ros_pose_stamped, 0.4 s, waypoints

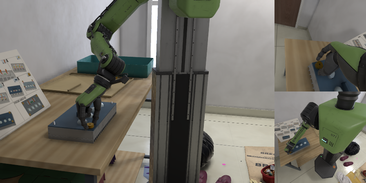R 315 -440 67, 0 0 -100, 47 -88 0, 14, tips 3 26 125, 26 67 126, 7 43 70, -10 41 62. Base. Camera 1254 -412 461, -95 14 -28, 14 99 2
pose: {position: {x: 0.3147, y: -0.4401, z: 0.0672}, orientation: {x: -0.971, y: -0.240, z: -0.001, w: 0.002}}
gripper: {position: 0.0138}
thumb: {thumb_x: 0.0030, thumb_y: 0.0261, thumb_z: 0.1252}
index: {index_x: 0.0263, index_y: 0.0666, index_z: 0.1259}
middle: {middle_x: 0.0068, middle_y: 0.0433, middle_z: 0.0704}
ring: {ring_x: -0.0100, ring_y: 0.0410, ring_z: 0.0622}
base: {forward: 0.0000, left: 0.0000, turn_left: 0.000}

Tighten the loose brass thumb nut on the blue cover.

pose: {position: {x: 0.3141, y: -0.4405, z: 0.0671}, orientation: {x: -0.971, y: -0.240, z: -0.001, w: 0.002}}
gripper: {position: 0.0000}
thumb: {thumb_x: 0.0071, thumb_y: 0.0428, thumb_z: 0.1240}
index: {index_x: 0.0251, index_y: 0.0512, index_z: 0.1227}
ring: {ring_x: -0.0100, ring_y: 0.0410, ring_z: 0.0623}
base: {forward: -0.0001, left: 0.0000, turn_left: 0.000}
